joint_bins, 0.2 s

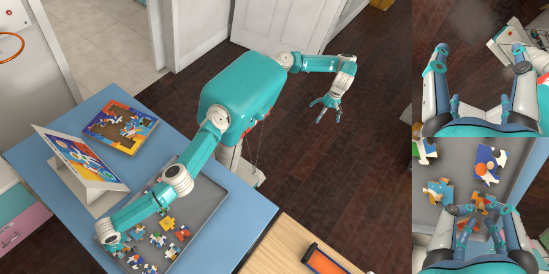R joints 74 89 147 45 -121 -76 10, 64 -854 63, -1 1 -100, -48 -87 0, 26, tips 0 -20 123, 20 0 123, 0 20 124, -20 0 123. L joints 81 59 -43 122 -75 110 -7, 369 204 211, 0 0 -100, 0 -100 0, 126, tips 0 73 123, 73 0 123, 0 -73 123, -73 0 123. Torso joints 325. Base. Camera 482 -903 1277, -34 46 -82, 76 65 5

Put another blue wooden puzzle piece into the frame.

117 124 126 126 140 123 126 53 128 128 128 128 128 128 128 128 128 128 128 128 128 128 128 128 128 128 128 255 128 128 128 128 128 128 128 128 128 128 128 128 129 128 128 128
